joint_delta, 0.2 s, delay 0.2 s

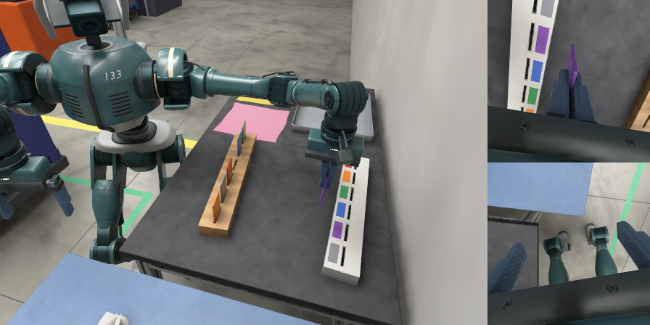R joints 105 16 -90 83 -76 96 -113, 475 -30 201, 0 0 -100, 0 -100 0, 110. L joints 81 76 -57 71 80 -112 -30, 414 583 190, 0 -1 -100, -38 -93 1, 3. Torso joints 317. Base. Camera 918 364 654, -78 5 -62, 6 100 0

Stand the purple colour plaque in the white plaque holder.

R500500500500500500500500 L551406457231406563299497
